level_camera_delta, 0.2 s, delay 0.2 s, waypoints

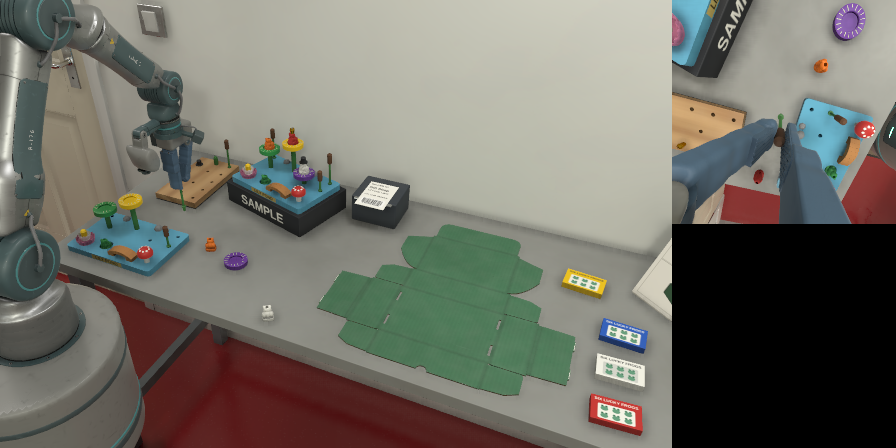R -392 767 1271, 0 100 0, -43 0 -90, 10. Base. Camera 901, 0 57 82, 100 1 0

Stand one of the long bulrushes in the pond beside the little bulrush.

R490510440500500500490 B500501500
